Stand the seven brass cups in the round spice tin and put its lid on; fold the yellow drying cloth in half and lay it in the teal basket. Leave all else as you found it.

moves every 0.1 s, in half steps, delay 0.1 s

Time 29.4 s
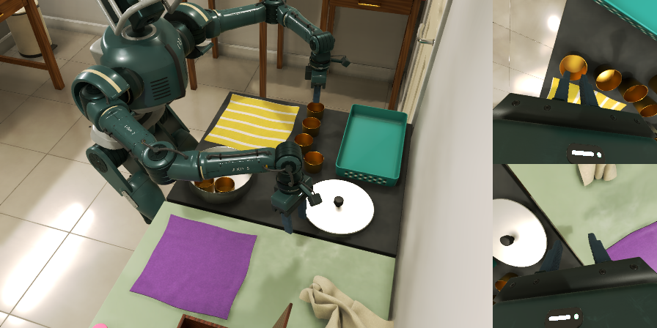C545 R525739430511599491435500424050e445693445 L555742571500600501487501401020e521692636

hold
L502518502
L502536504
L502544504
L500542502
L500540502
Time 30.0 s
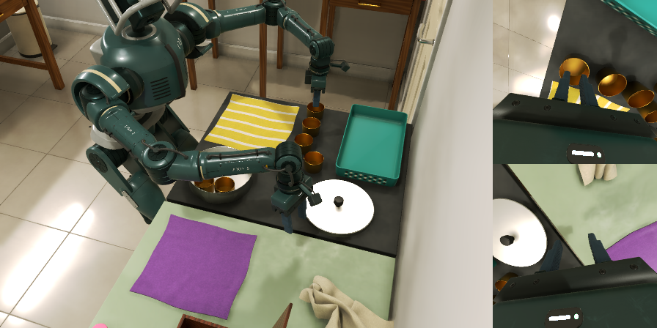C545 R525739430511599491435500424050e445693445 L556748571500600501487501401020e521694637

L500534500498500500527
hold
L500502500
hold
L500496500
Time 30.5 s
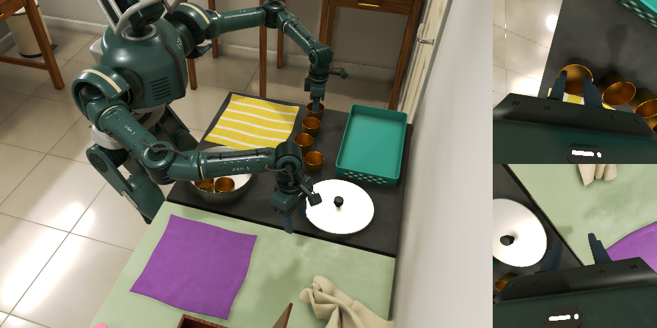C545 R525739430511599491435500424050e445693445 L556755571500600500487500401031e520696637

hold
hold
hold
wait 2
L500470500
L498438498
